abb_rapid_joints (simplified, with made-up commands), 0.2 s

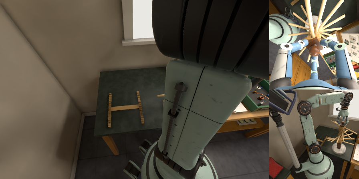R joints 90 -8 101 12 87 14, 41 -333 420, 4 0 -100, -25 -97 -1, 41, tips 0 -28 147, 24 14 147, -26 15 146. Torso joints 220. Base. Head -52 51. Camera 22 151 682, 39 -49 -78, -79 -62 0
MoveAbsJ [90.1,-7.9,101.2,12.2,86.9,13.6], v10, fine, tool0;
g_MoveTo 40.5;
Set_thumb [0.0,-27.6,146.5];
Set_index [23.7,13.7,146.8];
Set_middle [-25.9,14.9,146.0];
Set_torso [219.6];
Set_base [0.0,0.0,0.0];
Set_head [-51.9,51.1];

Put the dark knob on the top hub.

MoveAbsJ [90.7,-7.7,98.9,12.4,89.3,13.5], v80, fine, tool0;
g_MoveTo 50.0;
Set_thumb [0.0,-30.7,146.5];
Set_index [25.9,14.7,146.8];
Set_middle [-33.9,19.9,149.0];
